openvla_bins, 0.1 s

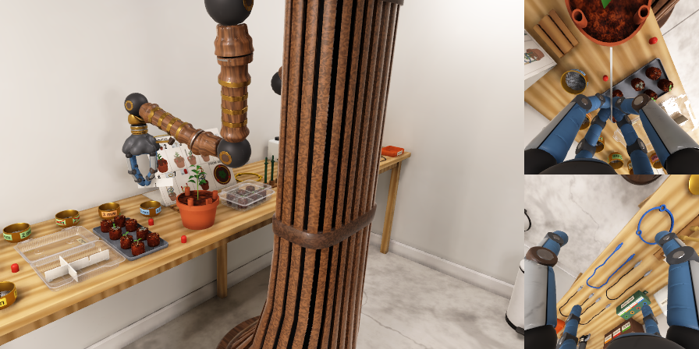R 449 -218 2028, -3 94 33, -68 -26 68, 195, tips 0 -110 179, 109 0 179, 0 109 179, -109 0 179. L -436 24 1468, 3 96 27, 84 13 -54, 4, tips 0 11 178, 12 -1 178, 1 -12 177, -11 1 178. Base. Camera 702, 3 -94 -33

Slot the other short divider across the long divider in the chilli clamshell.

128 128 128 128 128 128 255 128 128 128 128 128 128 128 128 128 128 128 128 120 134 114 129 142 133 0 128 128 128 128 128 128 128 128 128 128 128 128 128 128 128
